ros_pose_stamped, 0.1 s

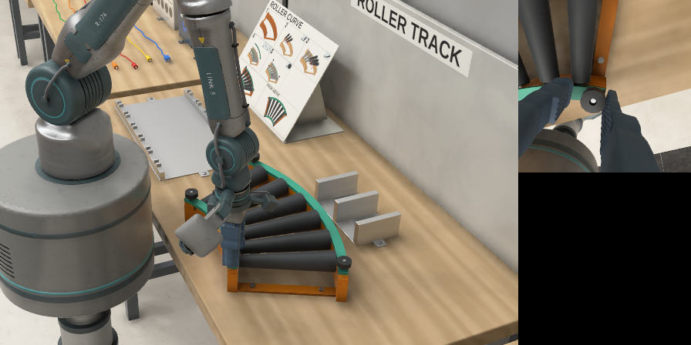R 171 -341 936, 0 0 -100, -76 -65 0, 41. Base. Camera -534 -1235 1838, 56 65 -52, 77 -64 3
pose: {position: {x: 0.1707, y: -0.3406, z: 0.9357}, orientation: {x: -0.907, y: 0.420, z: 0.002, w: 0.001}}
gripper: {position: 0.0406}
base: {forward: 0.0000, left: 0.0000, turn_left: 0.000}

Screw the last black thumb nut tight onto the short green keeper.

pose: {position: {x: 0.1715, y: -0.3462, z: 0.9377}, orientation: {x: -0.957, y: 0.292, z: 0.003, w: 0.001}}
